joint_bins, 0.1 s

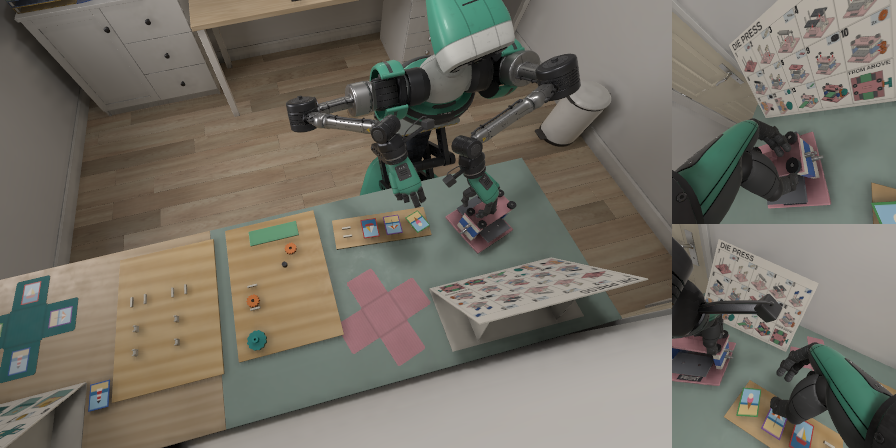R joints 144 83 -102 122 98 -74 48, 469 -251 212, -1 31 -95, 100 0 -1, 31, tips 15 24 124, 24 70 126, 6 69 125, -10 41 65, -21 39 59. L joints 138 -2 -110 82 93 -91 111, 529 -71 140, 0 0 -100, -82 -57 0, 33, tips 15 -23 124, 23 -71 126, 7 -71 125, -10 -40 66, -22 -39 59. Torso joints 172. Base. Camera 887 -566 1021, -43 8 -90, 25 97 -4

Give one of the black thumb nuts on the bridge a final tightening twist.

128 128 128 128 128 128 128 81 128 128 128 128 128 128 128 128 128 128 128 128 128 128 128 127 128 127 129 127 129 129 56 128 123 128 128 133 128 128 133 128 128 128 128 128 128 128 128 128 128 128
